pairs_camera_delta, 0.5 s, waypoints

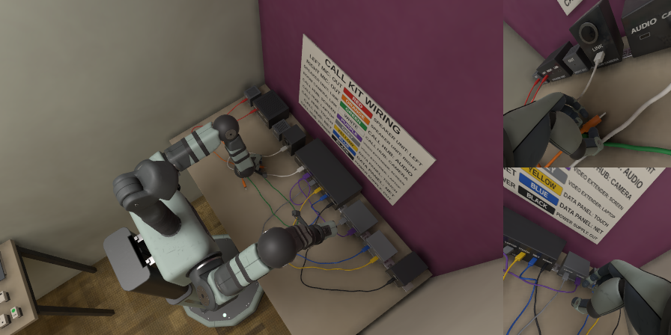R 262 218 1203, 5 20 98, 96 -27 1, 12, tips 12 22 104, 12 57 105, 6 37 62, -8 34 55. L 41 -3 1547, 29 43 86, -17 90 -40, 12, tips 14 -22 91, 14 -57 92, 5 -36 63, -8 -34 56. Base. Camera 1411, -9 -42 -91

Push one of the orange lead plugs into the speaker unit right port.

R: position x=+0 y=+0 z=-1 rotation rx=+0.1 ry=+0.1 rz=+0.2 grip=+1 thumb thumb_x=+0 thumb_y=+0 thumb_z=+0 index index_x=+0 index_y=+0 index_z=+0 middle middle_x=+0 middle_y=+0 middle_z=-1 ring ring_x=+0 ring_y=+0 ring_z=+0 | L: position x=+1 y=+2 z=+5 rotation rx=+0.1 ry=+0.0 rz=+0.0 grip=+1 thumb thumb_x=+0 thumb_y=-1 thumb_z=+0 index index_x=+0 index_y=+0 index_z=+0 middle middle_x=+0 middle_y=+0 middle_z=+0 ring ring_x=+1 ring_y=+0 ring_z=+0 | base forward=+0 left=+0 turn_left=+0.1
